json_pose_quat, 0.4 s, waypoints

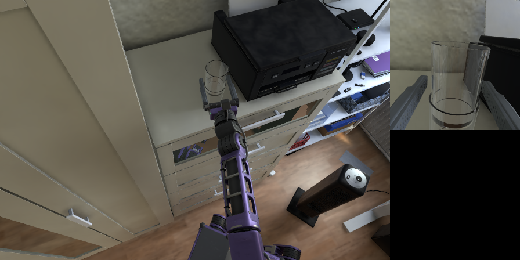R 413 -457 1345, 53 -85 0, -85 -53 1, 80. Camera 272 78 1981, 18 -46 -87, -92 -39 2
{"arm": {"position": [0.413, -0.457, 1.345], "rotation": [0.346, 0.619, -0.339, 0.618], "gripper": 0.080}}

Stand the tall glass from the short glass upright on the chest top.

{"arm": {"position": [0.418, -0.464, 1.344], "rotation": [0.346, 0.620, -0.339, 0.617]}}
